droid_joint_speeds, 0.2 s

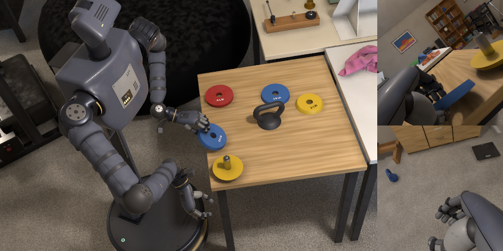R joints 66 25 -128 108 17 -84 -144, 448 -131 92, 61 37 -70, 16 -92 -35, 34, tips 15 22 124, 21 71 125, 5 71 125, -13 71 122, -27 74 109. L joints -27 41 -55 111 -78 -71 112, 259 217 66, 51 13 -85, -83 -20 -53, 17, tips 16 -30 123, 21 -62 124, 4 -62 123, -12 -62 122, -28 -64 109. Torso joints 811. Base. Camera 974 -872 1640, -38 53 -76, 89 44 -14

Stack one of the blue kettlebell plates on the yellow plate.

[0.00, 0.00, 0.00, 0.00, 0.00, 0.00, 0.00, 0.65, 0.000, 0.000, 0.000, 0.000, 0.000, 0.000, 0.000, 0.000, 0.000, 0.000, 0.000, 0.000, 0.000, 0.000, 0.000, 0.13, 0.27, 0.32, 0.72, 1.33, 0.19, -0.92, 0.99, 0.000, -0.008, -0.008, -0.002, -0.005, -0.002, 0.000, -0.006, 0.001, 0.000, 0.000, 0.000, 0.000, 0.000, 0.000, 0.000, 0.000, 0.000, 0.00]
